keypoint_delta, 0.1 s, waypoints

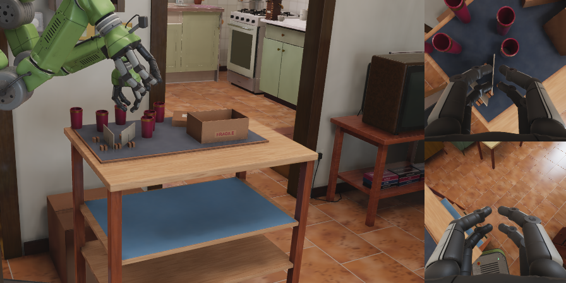R -134 285 1225, 61 78 -14, -26 2 -97, 10, tips 18 -13 147, 18 13 146, -18 13 146, -18 -13 146. L -251 478 1705, 8 94 33, 98 -1 -19, 10, tips 18 13 147, 18 -13 147, -18 -13 146, -18 13 147. Base. Camera 618, 2 33 94, 100 -6 0

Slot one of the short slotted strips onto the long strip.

R500500500501500504498501495t500500499i500500500m500500501r500500501 L493538498497500500506499501i500500500m500499500r500500500 B500499500
